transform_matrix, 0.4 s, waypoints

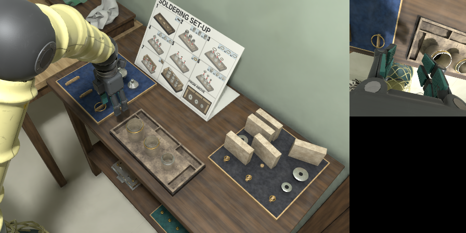R 646 -104 127, 0 0 -100, -17 -98 1, 60. Camera 199 -687 977, 49 36 -79, 60 -80 0
matrix: 0.985 -0.174 -0.003 0.646 -0.174 -0.985 -0.005 -0.104 -0.002 0.005 -1.000 0.127; gripper: 0.060

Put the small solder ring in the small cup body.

matrix: 0.985 -0.174 0.004 0.656 -0.174 -0.985 0.001 -0.026 0.004 -0.002 -1.000 0.108; gripper: 0.055
